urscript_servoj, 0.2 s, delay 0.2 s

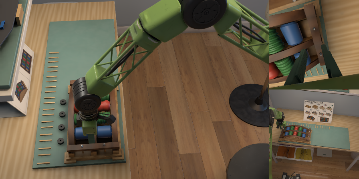R joints -19 48 91 -1 41 8, 893 291 896, 1 -1 -100, -22 98 -1, 37. Torso joints 648. Base. Camera 646 1051 2001, 8 -68 -73, -99 -13 1
servoj([-0.3392, 0.8415, 1.5838, -0.0152, 0.7150, 0.1314])
rq_move(165)
set_torso([0.648])
set_base([0.000, 0.000, 0.0000])

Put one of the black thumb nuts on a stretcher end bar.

servoj([-0.2944, 0.9446, 1.3131, -0.0131, 0.8830, 0.0823])
